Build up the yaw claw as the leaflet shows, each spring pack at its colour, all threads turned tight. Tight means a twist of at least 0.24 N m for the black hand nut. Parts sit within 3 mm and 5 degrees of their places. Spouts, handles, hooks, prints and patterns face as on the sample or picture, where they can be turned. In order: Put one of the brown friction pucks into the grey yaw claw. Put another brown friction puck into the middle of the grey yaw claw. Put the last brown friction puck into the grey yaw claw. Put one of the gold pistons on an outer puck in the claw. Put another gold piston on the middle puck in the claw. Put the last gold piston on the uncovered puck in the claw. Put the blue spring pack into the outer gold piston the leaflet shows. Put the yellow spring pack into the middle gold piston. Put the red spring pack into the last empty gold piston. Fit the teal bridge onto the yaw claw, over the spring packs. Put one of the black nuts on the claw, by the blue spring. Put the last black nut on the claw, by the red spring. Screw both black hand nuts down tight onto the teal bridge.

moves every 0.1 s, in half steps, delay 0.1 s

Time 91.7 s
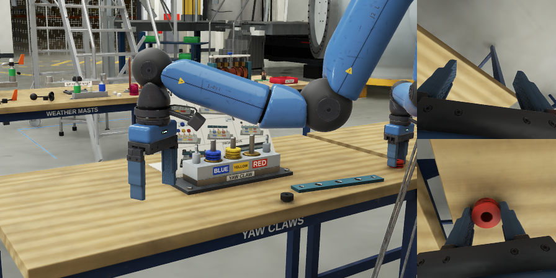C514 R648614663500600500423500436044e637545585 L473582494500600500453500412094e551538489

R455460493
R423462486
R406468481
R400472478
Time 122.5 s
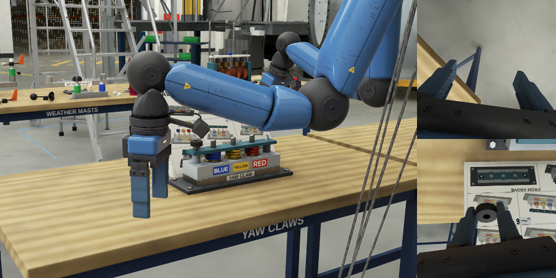C514 R542574668476593526427501431034e609545601 L474582472500600500480500402094e550538491

R492508394
R501518407497500501500
R505526424
R505530450
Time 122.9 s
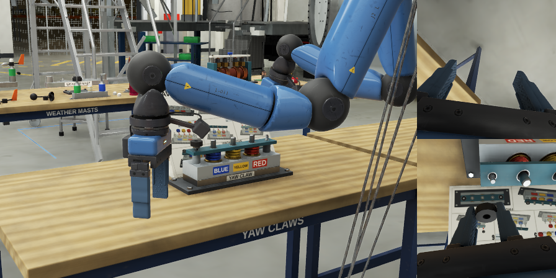C514 R541576647476593526427500432034e621543596 L474582472500600500480500402094e550538491

R503528473500500500500
R503518488
hold
R500502500
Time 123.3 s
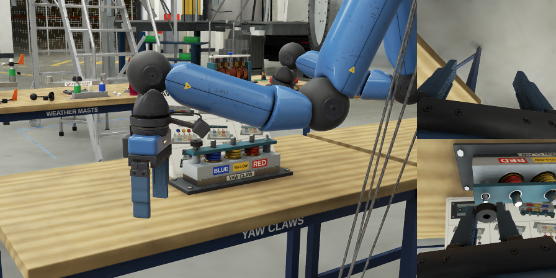C514 R541581641476594526427500432034e628542595 L474582472500600500480500402094e550538491

hold
hold
R500502500
R499510502
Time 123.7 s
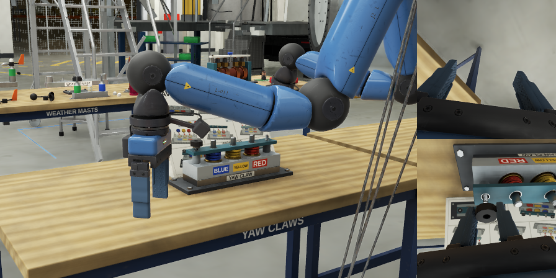C514 R541581642476594526427500432034e628542595 L474582472500600500480500402094e550538491

R499514502
R500514500
R501514498
R500514500500500500512
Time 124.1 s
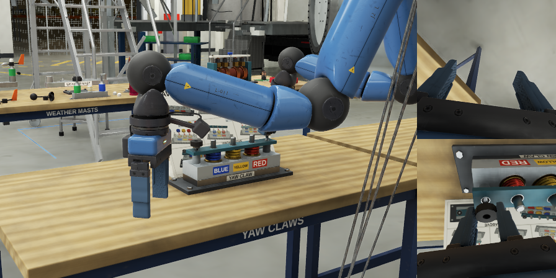C514 R541585642476594526427500432034e628542595 L474582472500600500480500402094e550538491

R500510500
hold
R501502498
hold
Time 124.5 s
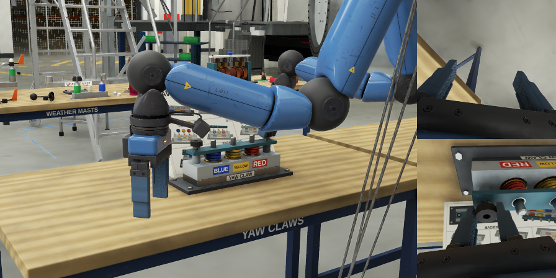C514 R541586642476594526427500432037e628542595 L474582472500600500480500402094e550538491

R500500500
hold
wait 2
R500484500 L503500519500498500460
R500470500498500499500 L504500541500494500460
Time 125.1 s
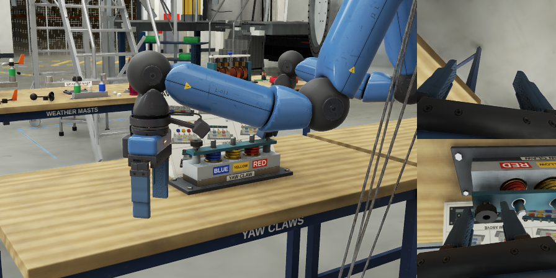C514 R541587642476594526427500432046e628542595 L474582472500600500480500402094e550538491

R500476500491498492500 L506500566500484500460
R503488499482494481500 L509498585500472500500
R503494499477492477500 L510498596500466500464
R502496501477494477500 L511498601500464500500
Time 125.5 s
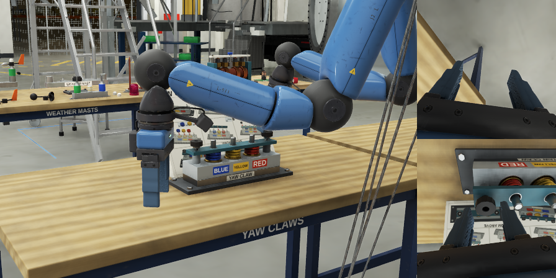C514 R541582641482596519429500430046e622543597 L475582486500600500493500400067e553540495

R500494500480494480500 L511498601502464501500
R501492498483494484500 L511498599502464501500
R502494496488496488500 L513498600501464498500
R501498498493496490500 L511498599501464498500
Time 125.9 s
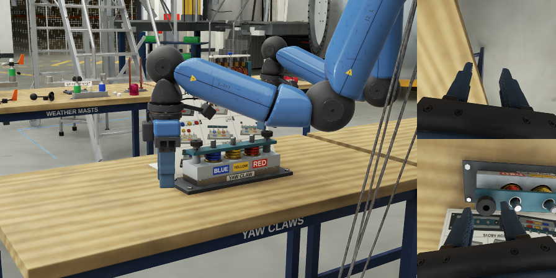C514 R541581641496600503432500427046e611545602 L478582508500600499520500402045e556541502

R500500500497484497500 L511498599502464501500
R500500500500466500500 L511500601502464501500
R502500501500434500500 L511500601502464501500
R500500500500406500500 L511498601502462501500
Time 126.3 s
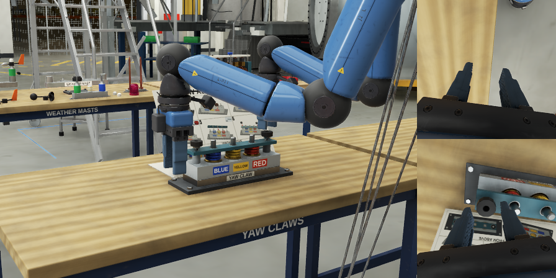C514 R542580641500600500443500418046e608545603 L480581530500600499546500411045e555540508

R500500500500394500500 L511498601500462500500
R500500500500390500500 L511498599500464500500
R500500500500390500500 L511498599502464501500
R500500500500390500500 L511496601502464501500
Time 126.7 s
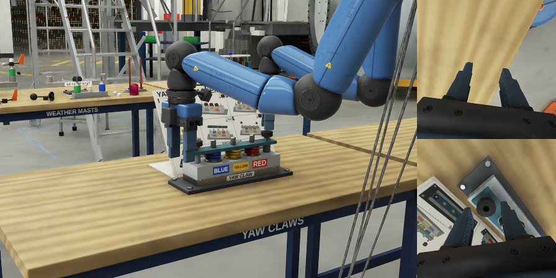C514 R542581641500600500516500401046e608545603 L483581553500600499569499428045e552538516

R500500500500392500500 L511494599503464499500
R500498500500392500500 L511492599502464501500
R500498500500390500500 L511490599500462500500
R500500500499390502500 L511488599500462500500
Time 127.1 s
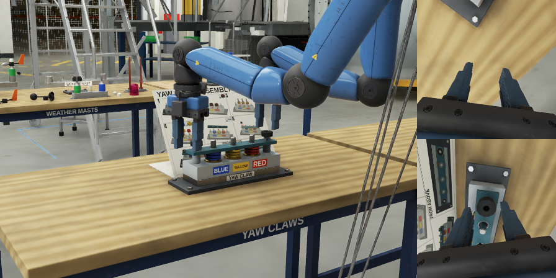C514 R542581641500600500584500445046e608545604 L485580575500600500586500449045e548533527

R500500500499392502500 L511490599502464501500
R502500501502392501500 L512492597502466501500
R503500499502390501500 L510498583502470501500
R501500498500394500500 L508502567502478501500
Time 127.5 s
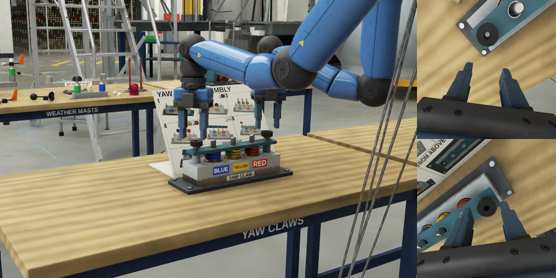C514 R542581641500600500597500525046e608545603 L488578597500600499597500475045e544525540

R498498499500422500500 L505510544502488501500
R498498499500452500500 L503514523500494500500
R501500498500476500500 L501510507501484498500
L499502502502466501500
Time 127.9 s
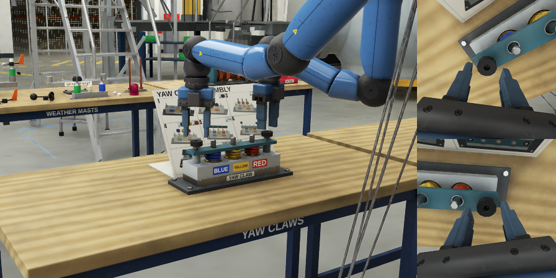C514 R541581641500600500565500576046e608545603 L489580607500600499599500486045e542519547

L500500500502434501500
R500498500 L502500501500412500500
L500498500500424500500
L500498500500452500500
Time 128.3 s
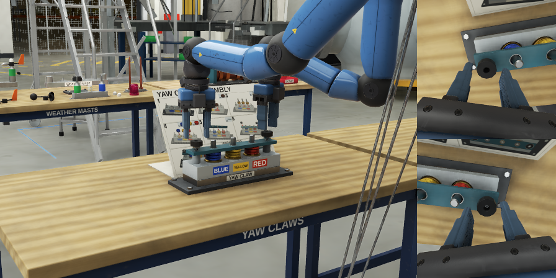C514 R542581641500600500563500578046e608545603 L489581608500600500595500532045e542519548

L501500498500476500500
hold
hold
hold
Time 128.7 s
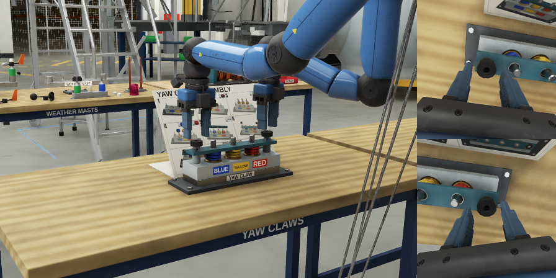C514 R541581641500600500563500578046e608545603 L489581608500600500585500553045e542519547

R502508501 L500508500
R502516501 L503516499
R500520500 L503518499
R500520500 L500518500
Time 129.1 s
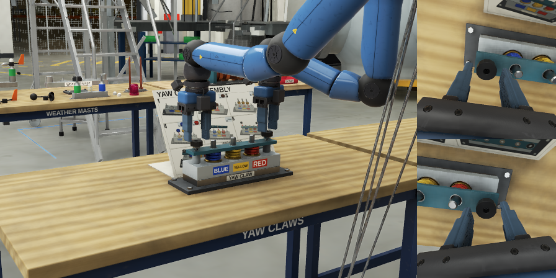C514 R542583641500600500563500578046e609545603 L490583608500600500585500552045e542519547

R500518500 L500518500
R500514500 L500514500
R500508500 L500508500
hold
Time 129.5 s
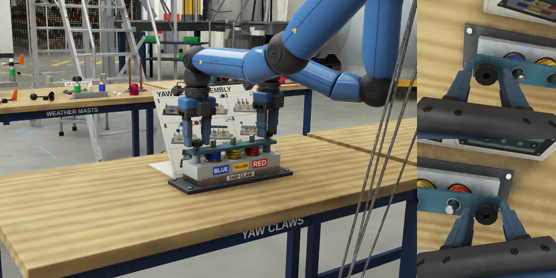C514 R542587641500600500563500578046e609545603 L490587608500600500585500552045e542519548

hold
R501500498500500500460 L500498500500500500460
R501500498500500500460 L500500500500500500460
R500500500500500500460 L500500500500500500460
R500500500500500500460
